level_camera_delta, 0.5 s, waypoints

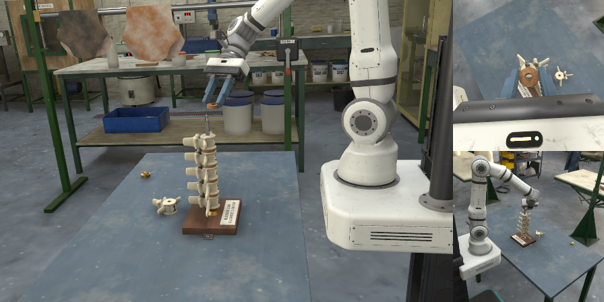R -47 230 1053, -40 71 -58, -83 0 56, 34. Base. Camera 557, -2 33 94, 100 6 0

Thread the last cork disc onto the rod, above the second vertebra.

R482506469500500500466 B500500500
